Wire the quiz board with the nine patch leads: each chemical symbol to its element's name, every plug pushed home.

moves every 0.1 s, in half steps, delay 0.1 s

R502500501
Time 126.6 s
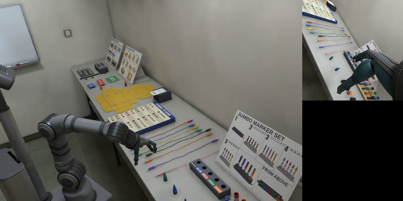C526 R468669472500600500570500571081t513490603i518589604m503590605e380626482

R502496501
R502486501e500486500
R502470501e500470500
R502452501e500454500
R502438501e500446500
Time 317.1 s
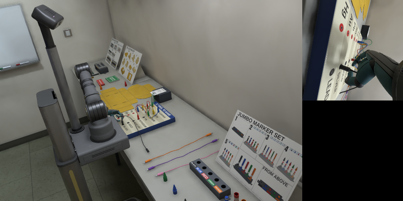C526 R416721643562565455558500581012t513522590i514556592m506537555e385616613

R431434548522500530500t501500500m500500505
R428440551530500544500
R425444552536500551500
R427450553536500551500
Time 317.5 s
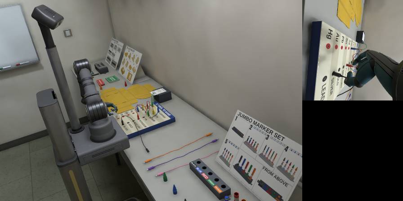C526 R406710650552576463558500581013t514522590i514558592m506536562e388608605

R425454552527500539500
R430458552519500527500
R434466547
R445470540
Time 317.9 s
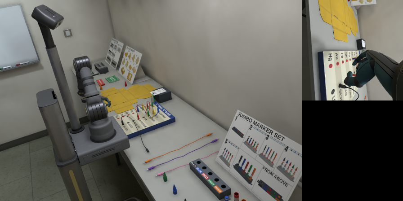C526 R393704659533591476558500581013t514522590i514558592m506537562e391603599

R462482526
hold
hold
hold
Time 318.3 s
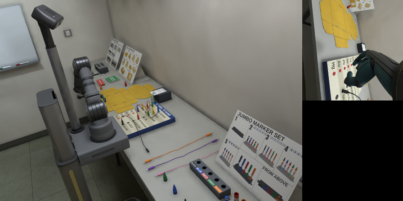C526 R386700664530593478558500581013t514522590i514558592m506537562e389604600

R503498499
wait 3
R504498500
hold
R504500500
hold
hold
B500497500
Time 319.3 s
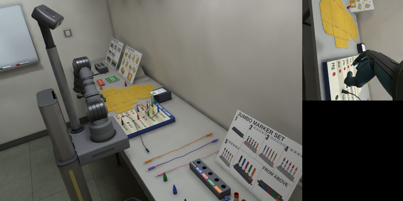C526 R386700664530593478558500581013t514522590i514558592m506537562e389604601

B500487500
B501473500
B501460500
B501449500
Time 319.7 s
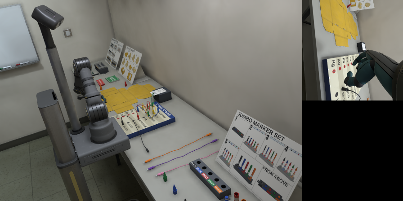C526 R388700660531593478558500581013t514522590i514558592m506537562e392604595

R503498499 B501442499
B501439499
B501440500
B501444500
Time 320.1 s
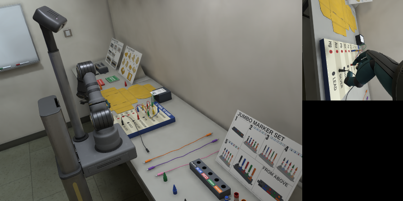C526 R399700638530593478558500581013t514522590i514558592m506537562e402604574

B501451500
B500462500
B500476500
B500490500
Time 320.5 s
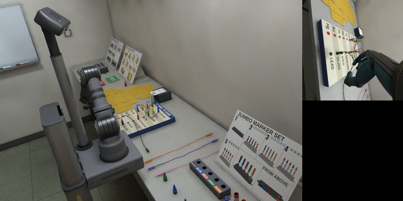C526 R408700618530593479558500581013t514522590i514558592m506537562e411604555

hold
hold
hold
hold
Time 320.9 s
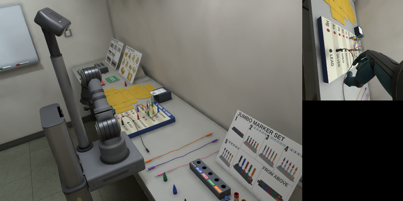C526 R408700617530593478558500581013t514522590i514558592m506537562e412604553

hold
hold
R514504491486494497500
R529508481473488493500
R543514474454478490500
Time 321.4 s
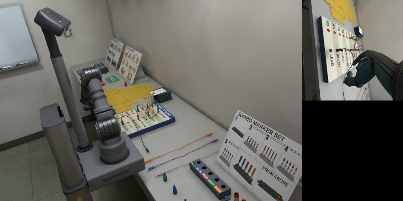C526 R409700616531592477558501582013t514522590i514558592m506537562e412604553

R551518469438470488500
R555522466421460492500
R556524462411452497500
R558526463405446507500
